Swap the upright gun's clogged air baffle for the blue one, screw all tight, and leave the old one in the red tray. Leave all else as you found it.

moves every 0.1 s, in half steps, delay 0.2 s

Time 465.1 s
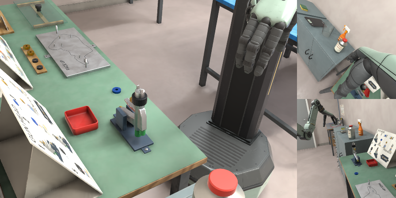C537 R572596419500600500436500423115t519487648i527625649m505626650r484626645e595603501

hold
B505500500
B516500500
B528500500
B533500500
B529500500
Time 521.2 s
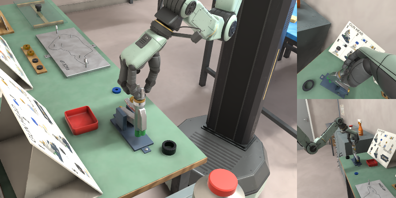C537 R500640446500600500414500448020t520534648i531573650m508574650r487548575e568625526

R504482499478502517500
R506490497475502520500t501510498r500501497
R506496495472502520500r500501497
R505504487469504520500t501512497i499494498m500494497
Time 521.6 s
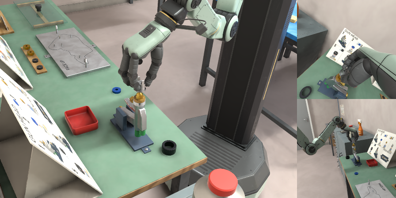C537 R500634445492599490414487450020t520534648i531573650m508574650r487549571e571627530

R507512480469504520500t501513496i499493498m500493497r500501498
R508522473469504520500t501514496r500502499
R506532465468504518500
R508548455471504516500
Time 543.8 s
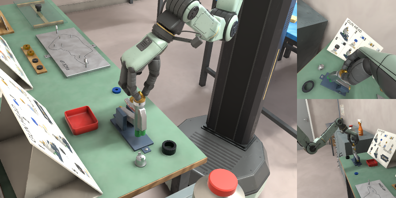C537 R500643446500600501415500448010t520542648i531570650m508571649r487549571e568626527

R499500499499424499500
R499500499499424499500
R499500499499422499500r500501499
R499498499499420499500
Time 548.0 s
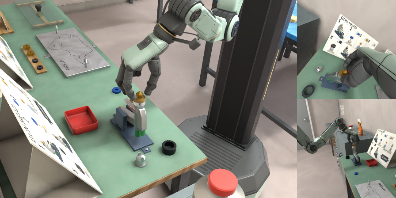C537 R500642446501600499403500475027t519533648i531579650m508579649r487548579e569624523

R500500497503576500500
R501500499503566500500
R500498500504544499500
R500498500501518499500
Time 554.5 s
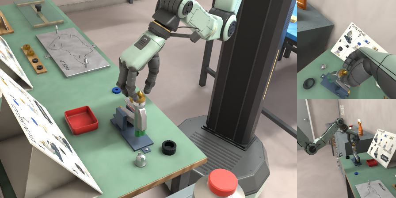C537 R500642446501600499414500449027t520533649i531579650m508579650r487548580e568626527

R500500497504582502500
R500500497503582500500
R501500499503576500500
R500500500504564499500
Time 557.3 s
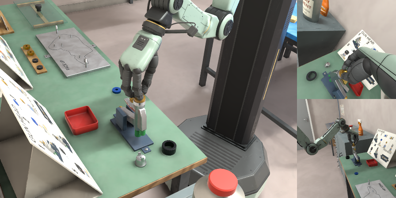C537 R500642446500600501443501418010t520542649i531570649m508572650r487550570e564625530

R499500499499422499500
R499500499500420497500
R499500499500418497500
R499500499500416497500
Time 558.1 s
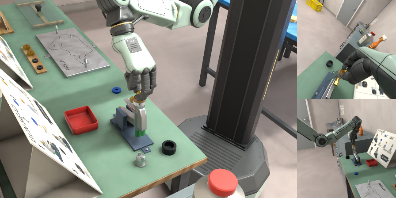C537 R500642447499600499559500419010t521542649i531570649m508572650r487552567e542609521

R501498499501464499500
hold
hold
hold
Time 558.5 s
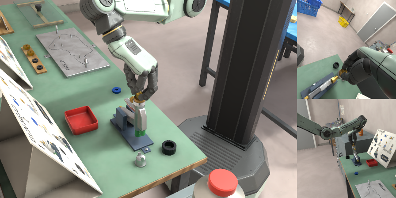C537 R499642446500600499587500451010t520542648i531570649m508572650r487552567e535598513

R503500497t499510497i499497499m500495498
Rt500502500i500499500m500499500
Rt500500499i500501500m500501500
R501500499500502500500t500500499
Ri500502500m500501500
R500500500501504499500t499500500m500502500
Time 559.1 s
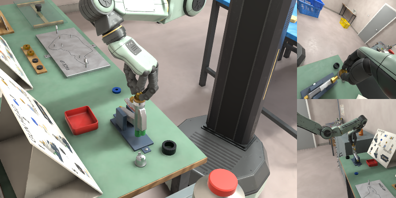C537 R500642446500600499588500452012t521540649i531570650m508572650r487552567e535597512

R500500500501520499500t500498500i500504500m500504500
R500500500500540500500t499494500i500507500m500506500r500498505
R501500501500558500500t499493500r500497508
R501500501500572500500t499496500r500497508
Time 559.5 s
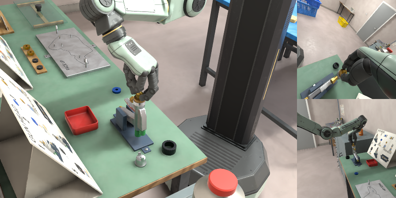C537 R500642446500600500584500445017t521538648i531573649m508575650r487552567e535599513

R501500501500580500500r500499506
R501502501500582500500r500500505
R503502500499582501500m501500500r500500503
R503500500500582503500
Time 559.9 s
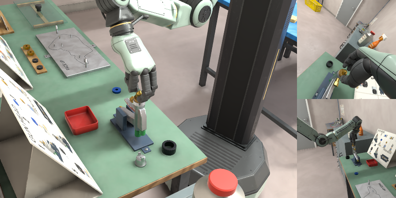C537 R500642446500600500545500411027t520533648i531579649m508579650r487549576e544612523

R500500500501580501500t500501500
R501502499500578500500r500500501
R501502499501576501500
R500500500501574501500
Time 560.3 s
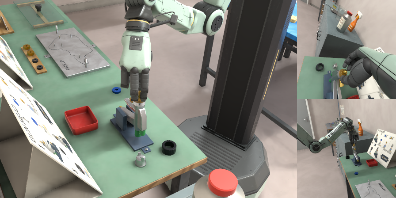C537 R500642446500600500483500401027t519533648i531579650m509579650r487549579e557622529

R500500500500574503500
R501502499501574501500
R501502499501574501500
R500502497503576503500
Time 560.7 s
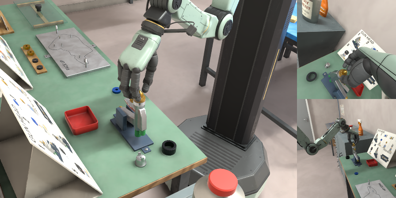C537 R500642446501600499432500427027t520533648i531579650m509579650r487549580e566626530

R500500497504578502500
R501500499503580500500
R501500499503578500500
R501500499503572500500
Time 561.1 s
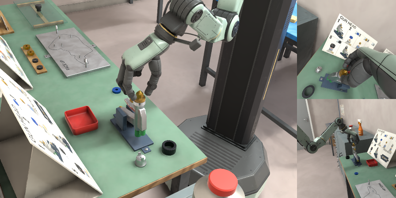C537 R500642446500600499403500477027t520533648i531579650m509579650r487549580e569624523

R499500499503560500500
R500500500503536500500
hold
hold
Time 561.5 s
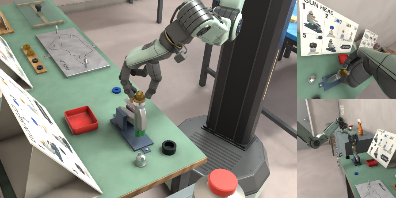C537 R500643446500600499405500531027t520533648i531579650m509579650r487549580e568617512

R500498500m500499500
Rt500504500i500497500m500495500
hold
Rt500504500i500496500m500495500
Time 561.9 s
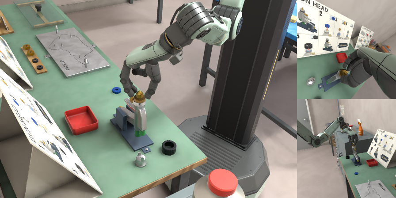C537 R500642446500600500407500536027t520533648i531579650m509579650r487549580e567616510

R500500500500498500500t500503500i500496500m500495500
Rt500503500i500496500m500495500
Rt500503500i500496500m500500499
R500500500500496500500t500499500i500496500m499501499
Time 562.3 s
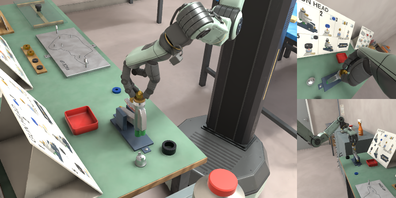C537 R500642446500600500406500535017t520538648i531574650m509573650r487549580e567616510

R500500500500478500500i500496500
R501500501500458500500i500496500
R501500501500438500500t500501500i499500500
R500500503500424500500t500507498i499498499m500497499r500500499
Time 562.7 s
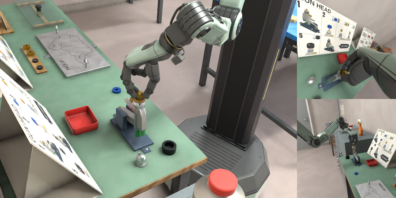C537 R500642446500600500404500528015t520538649i531570650m508573650r487549580e568617512

R501500501500420500500t501513497i498494498m500495498r500500496
R500500503499422499500t501516495i498491497m500493497
R499500501499424499500r500500496
R499500501497424500500t501515496i499490497r500500497
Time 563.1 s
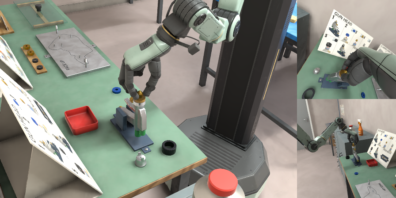C537 R500642446500600501403500475012t520540648i531570650m508572649r487549578e569624522

R499500501497424500500r500500497
R499500501499426499500i498491497r500500497
R497500500499426499500t501515495i498492497r500501497
R497500500499424499500
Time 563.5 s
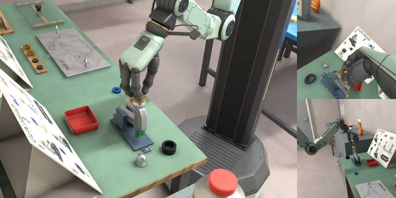C537 R500642446500600501433500425011t520540648i531569650m508571649r487549574e566626529

R497500500499422499500r500501497
R497500500499422499500
R497500500499420499500
R499500499500418500500r500501498
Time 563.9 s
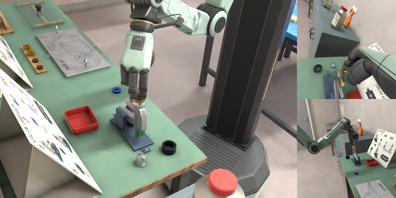C537 R500642446499600500485500401011t520540648i531569650m508571649r487550570e557622529

R497500497501416499500
R497500497500420497500
R499498499500432497500
R499498499500450500500
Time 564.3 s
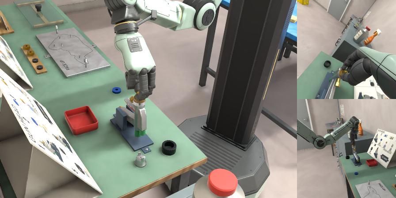C537 R500642446499600500546501411011t520540648i531569650m508571649r487551567e545612523

R500500497500474500500
R500498497501492499500
hold
hold
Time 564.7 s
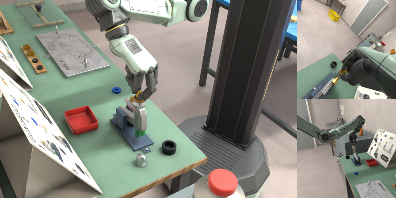C537 R500642446499600500576500435011t520540648i531569650m508571648r487551567e538603517

Rt501511497i499494498m500496499
Rt500503499i500498499m500499499
R500500497t500499500i500501500m500501500
R500500497500502500500
Ri500501500m500501500
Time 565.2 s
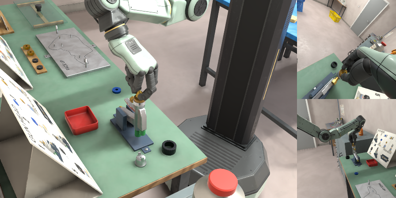C537 R500642446500600500576500435013t520539648i532570650m508571649r487551567e537603516

R500500500500504500500t499500500i500501500m500502500
R500500500500522500500t499497500i500504500m500504500
R500500500500542500500t499494500i499508500m500506501r500499504
R501500501500562500500r500499506
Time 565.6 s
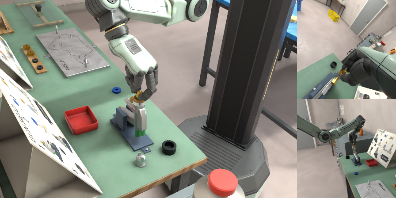C537 R500642446500600500573500432016t520537649i532571650m508573649r487551567e538603516

R501500501500578500500t500498500r500499508
R501502501500584500500t500501500m500501500r500499507
R503502500499584501500m500501500r500499506
R503500500499582501500
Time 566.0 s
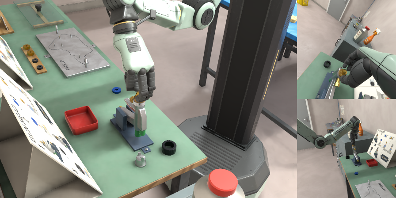C537 R500642446500600501530501405028t519532649i531579650m508578650r487550575e546613524

R503500500500578500500
R501500499501576501500
R501502499501576501500
R501500499501576501500
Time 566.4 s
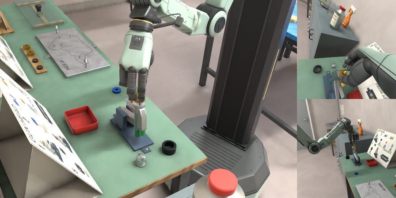C537 R500642446501600500469500405027t519533649i531579650m508579650r487549579e558623530

R501500499501578501500
R501500499501576501500
R501502499503576503500
R500502500503578503500
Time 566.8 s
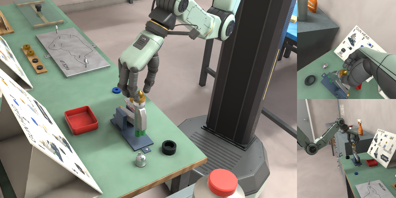C537 R500642446501600499421501439027t519533649i531579650m508579650r487549579e566626529

R500500497501580501500
R500500497503580500500
R500500497503582500500
R500500500503580500500
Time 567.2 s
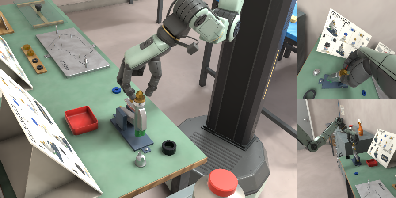C537 R500642446500600499400500495027t519533649i531579650m508579650r487549579e569623521

R501498499503568500500
R501498499503550500500
R500498500503526500500
hold
